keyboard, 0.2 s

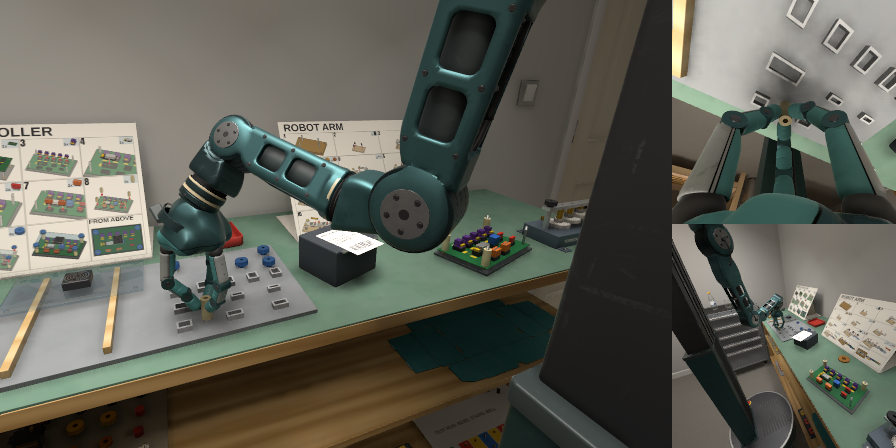R -194 319 489, 0 100 0, 90 0 43, 11, tips 0 -12 153, 13 7 152, -13 8 153. Base. Camera 365, 1 36 93, 100 -3 0

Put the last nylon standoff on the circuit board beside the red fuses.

> d1 r15 w1 x11 thumb 0 3 -2 index -4 -2 -3 middle 5 -3 -3
